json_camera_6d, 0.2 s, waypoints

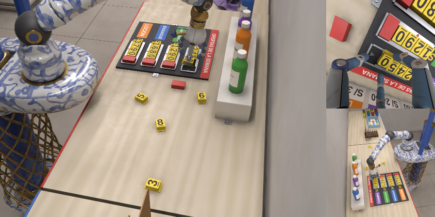R 110 -212 1526, -13 71 69, 23 -66 72, 64, tips 0 -40 147, 35 20 147, -35 20 147. Base. Camera 945, 0 -73 -68
{"arm": {"position": [0.110, -0.212, 1.526], "rotation": [-0.964, -0.255, 0.075, 0.229, -0.658, 0.717], "gripper": 0.064, "thumb": [0.000, -0.040, 0.147], "index": [0.035, 0.020, 0.147], "middle": [-0.035, 0.020, 0.147]}, "base": [0.000, 0.000, 0.000]}

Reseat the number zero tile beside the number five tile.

{"arm": {"position": [0.110, -0.203, 1.535], "rotation": [-0.957, -0.284, 0.050, 0.234, -0.663, 0.711], "gripper": 0.041, "thumb": [0.000, -0.032, 0.145], "index": [0.027, 0.015, 0.145], "middle": [-0.027, 0.015, 0.145]}, "base": [0.000, 0.000, 0.000]}
